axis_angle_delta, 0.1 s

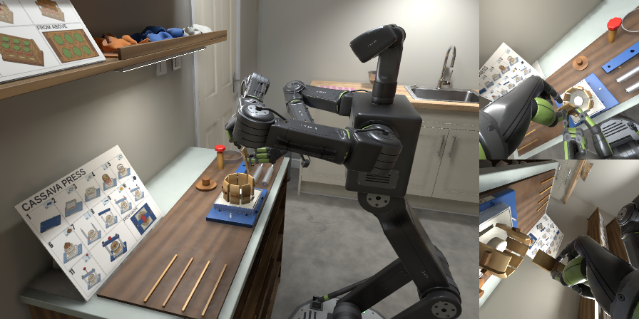R 421 1 219, 97 0 -26, 0 100 0, 9, tips 15 30 125, 15 65 125, 7 45 63, -10 42 56, -22 42 51. L 449 1 263, -26 0 -97, -97 1 26, 5, tips 15 -32 124, 16 -62 125, 6 -43 74, -10 -40 66, -22 -39 59. Base. Camera 161 1078 699, 25 -88 -40, -96 -27 0

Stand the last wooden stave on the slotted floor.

right position: 0.0 0.0 0.0; gripper: 0.0; thumb: 0.2 1.2 -0.4; index: 0.2 -1.1 -0.3; middle: 0.0 0.0 0.0; ring: 0.0 -0.1 0.1; little: 0.1 -0.1 0.1
left position: -0.6 0.0 -2.1; rotation: -0.65 0.09 0.75 0.6; gripper: 0.4; thumb: 0.0 -0.3 0.1; index: 0.0 0.3 0.1; middle: 0.0 0.0 0.1; ring: 0.0 0.0 0.1; little: 0.1 0.0 0.0
base: 0.0 0.0 0.0
